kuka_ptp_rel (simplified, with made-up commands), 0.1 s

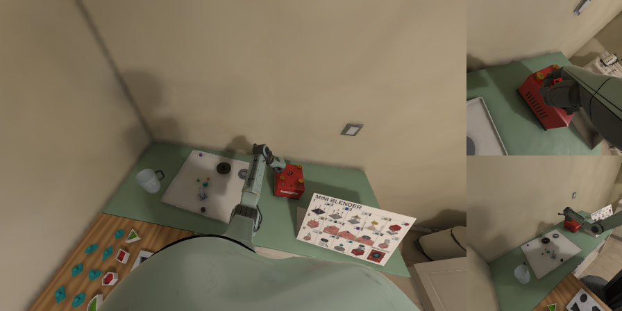R joints 45 30 69 -32 -81 62, 475 -531 145, 1 0 -100, -28 -96 0, 0, tips 42 93 114, 37 134 145, 7 48 77, -13 45 71. Torso joints 826. Base. Head -29 49. Camera 95 -37 953, 57 -31 -76, -48 -88 0

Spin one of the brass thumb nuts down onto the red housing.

PTP_REL {A1 -0.46, A2 1.72, A3 -2.85, A4 -0.17, A5 0.74, A6 1.05}
